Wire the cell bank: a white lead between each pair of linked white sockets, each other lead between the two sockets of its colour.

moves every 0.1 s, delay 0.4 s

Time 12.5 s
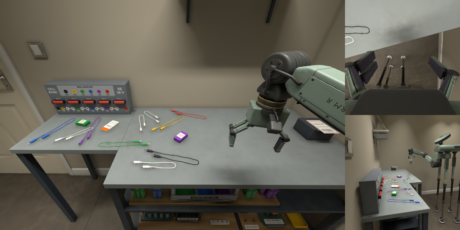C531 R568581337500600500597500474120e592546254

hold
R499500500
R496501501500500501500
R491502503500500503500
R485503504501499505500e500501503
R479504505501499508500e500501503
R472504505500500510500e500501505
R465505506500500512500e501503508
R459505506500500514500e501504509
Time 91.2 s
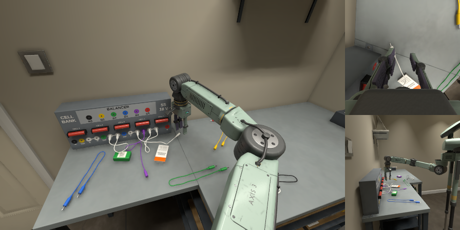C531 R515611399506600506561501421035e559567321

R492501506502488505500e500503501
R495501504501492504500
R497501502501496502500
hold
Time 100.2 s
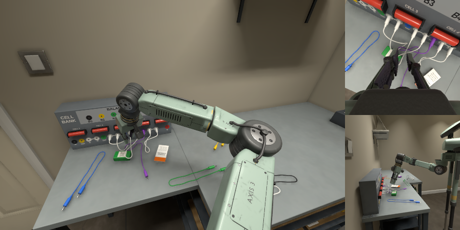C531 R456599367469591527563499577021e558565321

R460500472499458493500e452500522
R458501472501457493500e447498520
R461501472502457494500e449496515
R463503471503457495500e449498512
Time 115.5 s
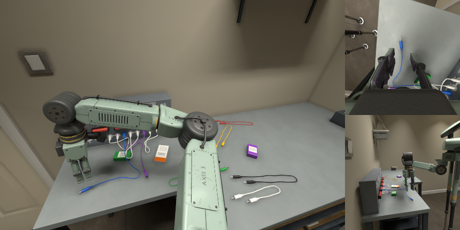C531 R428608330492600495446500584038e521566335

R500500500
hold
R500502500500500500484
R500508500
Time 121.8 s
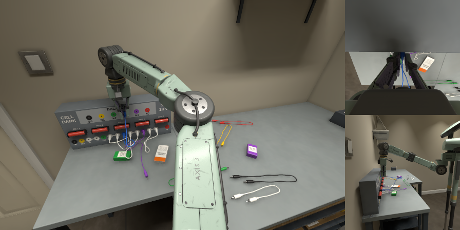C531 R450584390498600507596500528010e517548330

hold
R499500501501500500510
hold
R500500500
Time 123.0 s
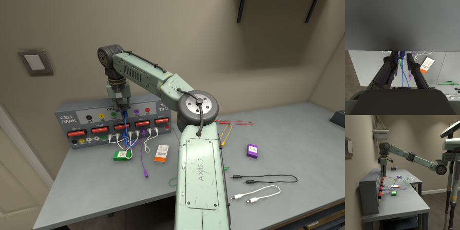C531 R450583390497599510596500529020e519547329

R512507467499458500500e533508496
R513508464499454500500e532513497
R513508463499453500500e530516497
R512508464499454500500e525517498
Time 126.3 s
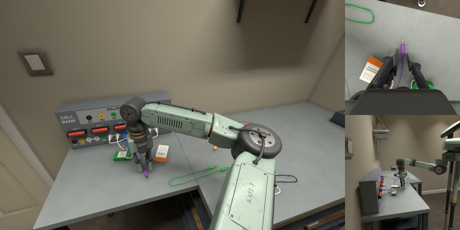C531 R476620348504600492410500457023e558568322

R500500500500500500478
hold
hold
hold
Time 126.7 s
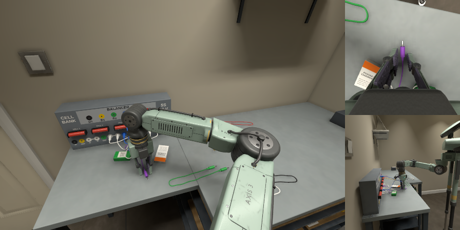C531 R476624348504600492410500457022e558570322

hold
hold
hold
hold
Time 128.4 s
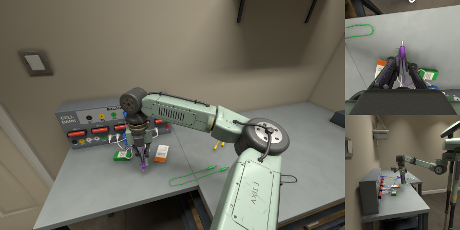C531 R476609348501600492400500491010e558560319

R494487520500549501500e495504506
R493491524500548500500e491503508
R493493526500548500500e488495506
R492492526500549500500e487497507
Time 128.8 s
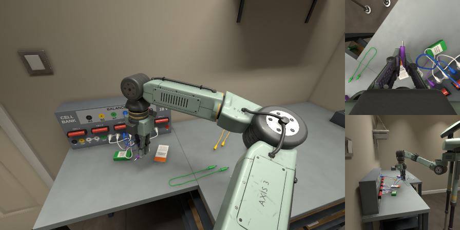C531 R475597350495600494425500566010e558549315

R492491526500549500500e486499508
R493490525500549500500e486500508
R494488523501550500500e485492505
R494485520501550500500e484495506
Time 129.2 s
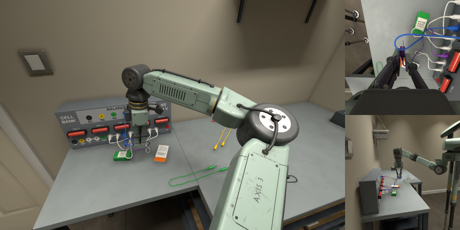C531 R472593359491600498478500598010e555549317

R495482518501549500500e483493505
R496484515500544500500e483488502
R496486515500538500500e482490503
R495494515500526500500e484503508
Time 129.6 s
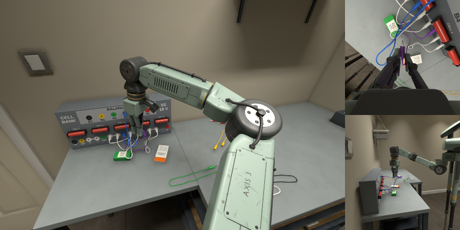C531 R469588371493600505557500582010e547547321

R495501517500515500500e486508510
R496505516501507500500
R497505512
R498503506
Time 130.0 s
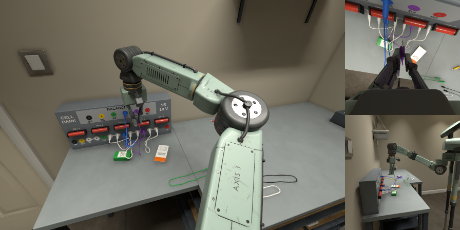C531 R467581377496600508593500536010e539545323

hold
hold
hold
R498500509500499500500
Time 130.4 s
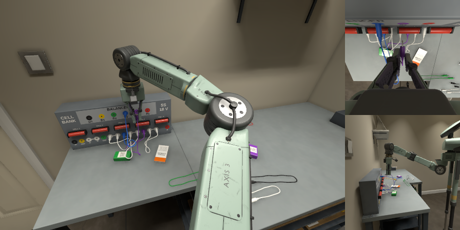C531 R465583383497600509596500527010e536547325

R496500518500498500500
R496501519
R496501515
R497500511
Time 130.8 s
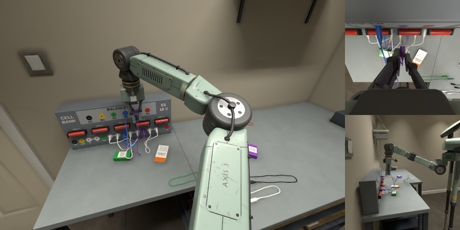C531 R465584384497600509596500527010e536547325

R498500509501500500500
R497500509
R497500511
R497500510
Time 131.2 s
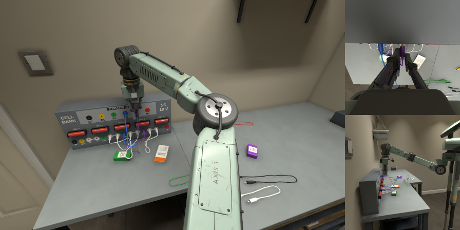C531 R463584391497600508596500529010e530549328

R497500509
hold
R499500506
R499500504
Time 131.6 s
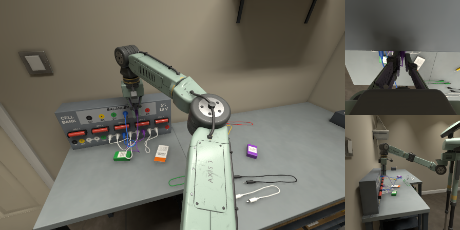C531 R462584394498600508596500529010e525549329

R499500501
R499500500
hold
hold
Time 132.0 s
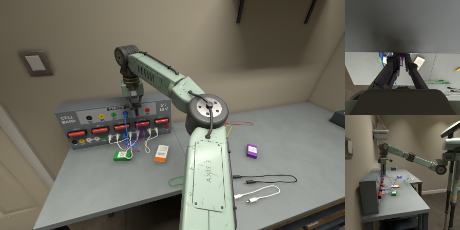C531 R462584394498600507596500529010e525550329

R499499500500500500510
hold
R500500500
hold
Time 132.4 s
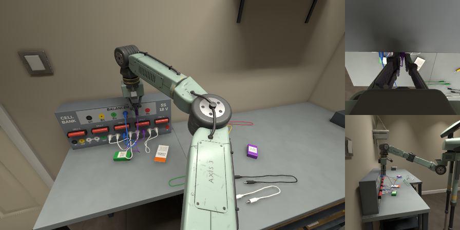C531 R462584394498600509596500528010e527549329

R500499500
R500493498e501494496
R502487495
R510483489501497500500
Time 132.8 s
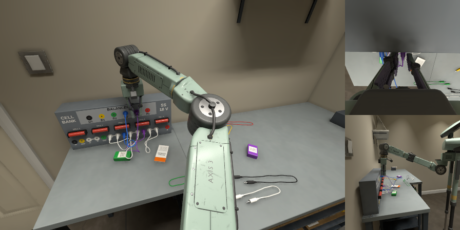C531 R462584394498600509596500528020e526549329

R518484483500493500500
R531494478500489500500
R541506474499485500500e551504483
R549513470499481500500e558509478
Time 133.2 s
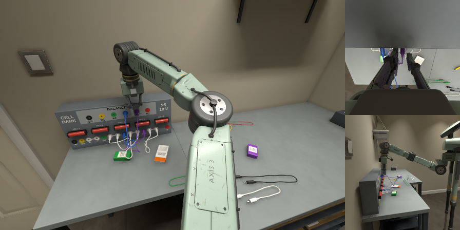C531 R463580392497600509596500529021e527547328

R553514467499479500500e559513473
R555515466499479500500e557518470
R555515466499479500500e553521468
R555515466498479500500e549521465
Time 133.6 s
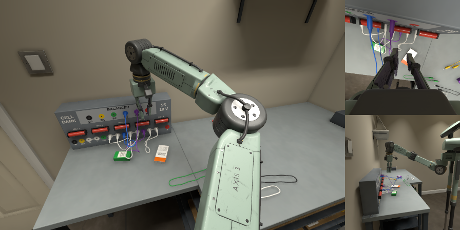C531 R477579382496599509589499546021e542547323

R554515467498479500500e544510457
R556516466499479499500e542508451
R554515466499480499500e536504448
R555515466499480500500e533508446
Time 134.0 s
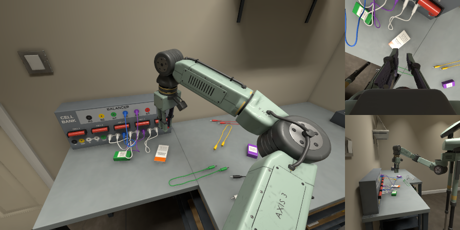C531 R503585367493599507568499573021e572555306

R554514467499480500500e526504445
R555515467499480499500e523508445
R555515466499480499500e517504444
R554514467499480500500e512501444
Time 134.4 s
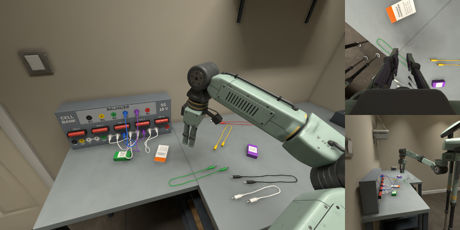C531 R524591354492600505546499589021e585557290

R555514466499480500500e508501445
R553514467499480499500e505504449
R551515468500481499518e501503452
R546513472500483499500e499504462
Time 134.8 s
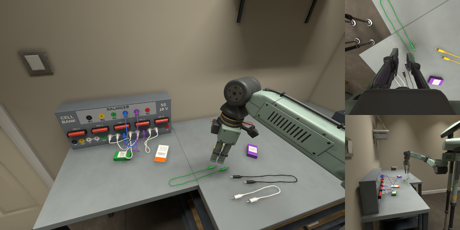C531 R550598338491600502515500599021e596560260

R537510478499486499500e498501472
R524510486499488500500e498499483
R512510493500491500500e498497491
R504512498500495499500e499499497
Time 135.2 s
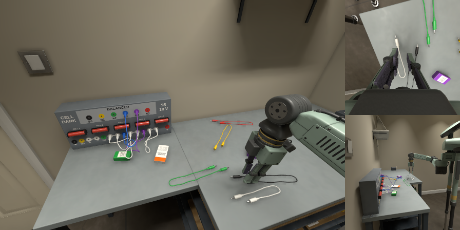C531 R572604325491600500487499599028e598562239

R500512500
R499508501
R499503500500500500500
R500500500
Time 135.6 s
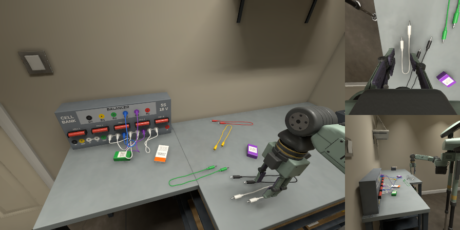C531 R579608321491600498475500597039e597562234

hold
hold
hold
R499507499500500500484
R498515498
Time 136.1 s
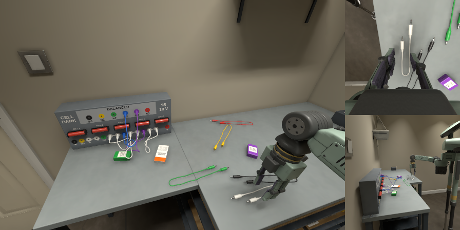C531 R579611321492600498474500597039e597563234

R497522497
R497526497e502512495
R499523499e501508497
R500517499
R500509500
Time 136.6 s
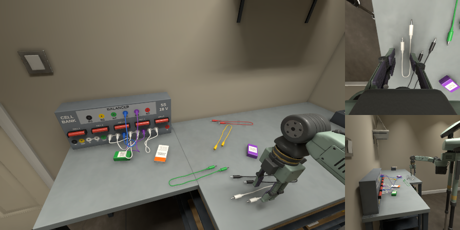C531 R578614321492600498474500597034e598565234

hold
R500500500500500500478
hold
hold
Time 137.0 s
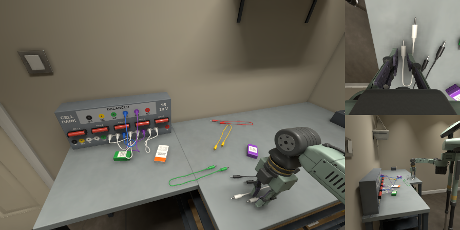C531 R578624320492600498474500597023e598569233

R500500500
hold
hold
hold
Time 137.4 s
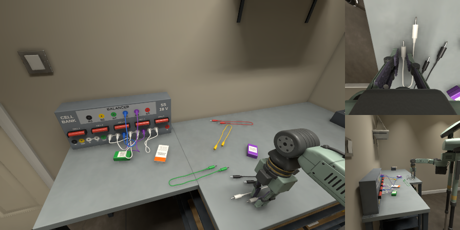C531 R578624320492600498474500597012e598569233

hold
hold
hold
R500493500
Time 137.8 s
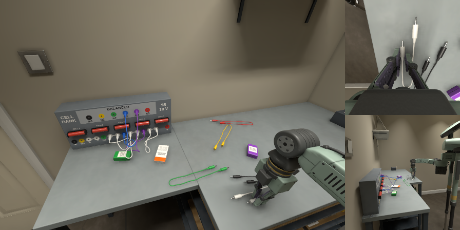C531 R578624320492600498474500597011e598569233

R500485500
R498472500
R495460501e496477504
R488449502e495472507
R482441504e493467511
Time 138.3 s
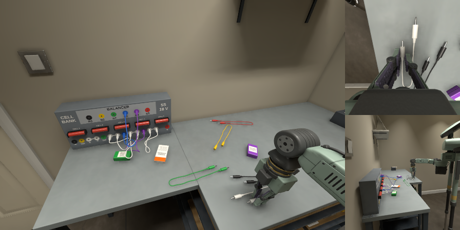C531 R578622320492600498474500597010e598568233

R477440505e492467514
R473440505e490466515
R465449505500502501500e489470517
R454460506499505501500e494482525
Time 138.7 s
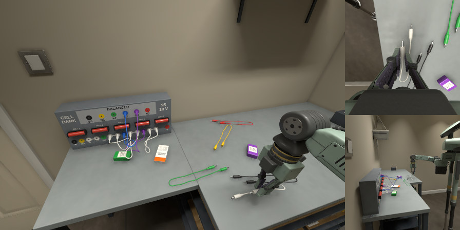C531 R575607320492600498474500597010e597561234

R444474507499508501500
R439489507500509501500
R434496507500510501500e495492534
R433500507500510502500e497502545
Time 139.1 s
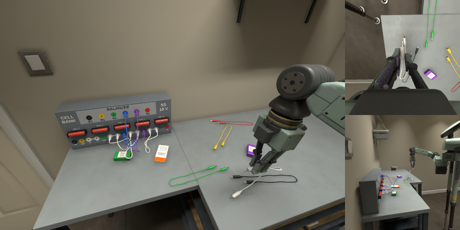C531 R564582322492600498475500597010e593547240

R433501508500510502500e496507553
R434501508500510502500e490506556
R434501508500510502500e484503557
R433501507500510502500e478502559
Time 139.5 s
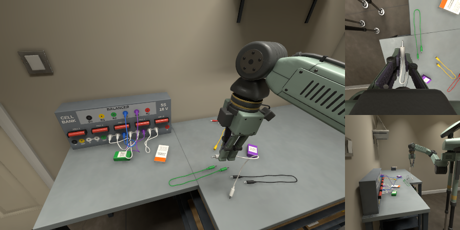C531 R535575325491600499489500599010e589541258

R433501507500511501500e472502560
R434501508501511501500e465504560
R435501508501510502500e460506557
R433501508501510502500e454501552
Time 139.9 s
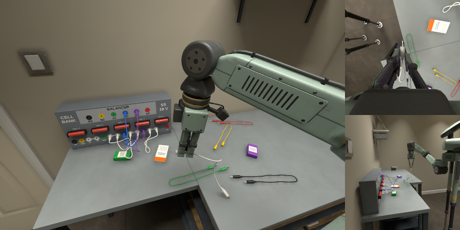C531 R510575328490599500502500600010e585542276

R433501508500510502500e449501547
R435501507501510502500e445506545
R435501507501510501500e444503537
R434501508501510501500e440503532
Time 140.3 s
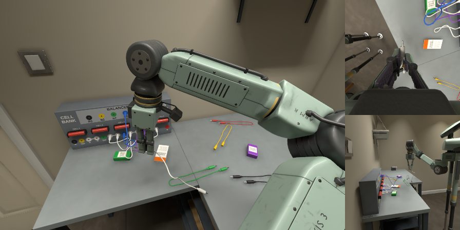C531 R478575330489599502519500598010e564542306

R433501508501511502500e438501525
R435501508501510502500e439503519
R434501508501510502500e435504515
R433501508501510501500
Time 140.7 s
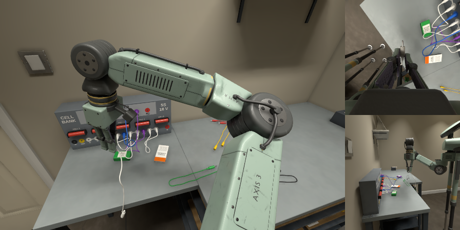C531 R454575333488599504531500595010e547543319

R434501508502510501500
R433501508502511502500
R434501509502511502500e437498489
R436502509501510501500e436499483
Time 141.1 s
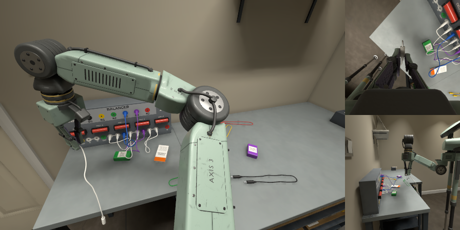C531 R426575335488599505545501589010e519544327

R438504510502511501500e436503480
R447510512502513502500e445508481
R474523518502516502500e476511494
R502536524502519502500
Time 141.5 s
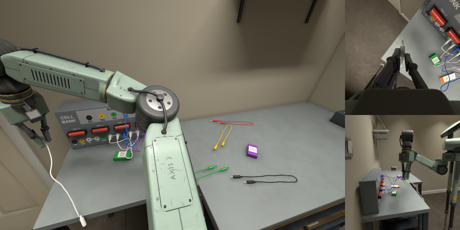C531 R395575338488599508559500580010e484543323

R527541527502519502500
R540542524502518501500
R545541522501517500500e547508519
R545541521500517500500
